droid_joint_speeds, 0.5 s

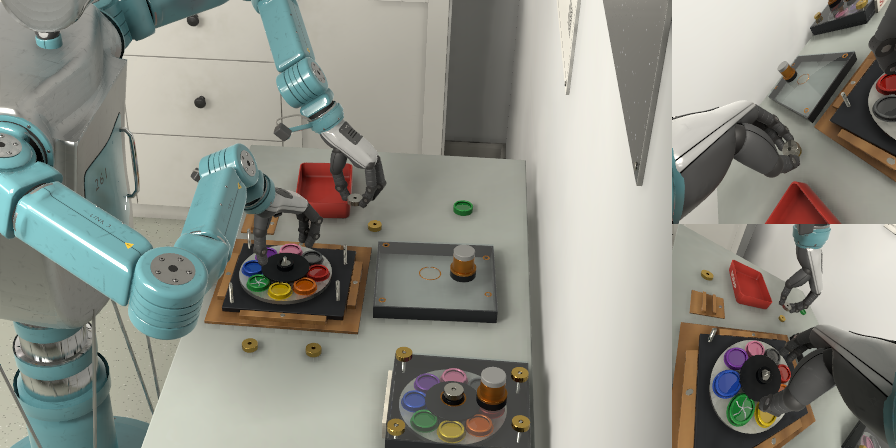R joints 81 31 -85 122 47 -69 50, 427 -7 84, 0 0 -100, 71 70 0, 70, tips 15 4 124, 23 90 125, 6 90 125. L joints 112 45 -121 115 51 -50 73, 525 172 75, -1 1 -100, -97 26 1, 18, tips 15 -30 124, 23 -64 125, 6 -62 124. Torso joints 268. Base. Camera 690 -1465 1150, -10 82 -57, 99 12 -1

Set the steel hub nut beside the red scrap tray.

[-0.01, -0.06, -0.01, -0.04, -0.03, -0.02, 0.03, 0.27, 0.000, 0.000, 0.000, 0.000, 0.000, 0.000, 0.000, 0.000, 0.000, -0.08, 0.10, -0.17, -0.63, 1.38, 0.74, -2.21, 0.96, -0.003, 0.017, 0.005, 0.003, -0.012, 0.005, 0.002, -0.009, 0.003, -0.002, 0.000, 0.000, 0.000]
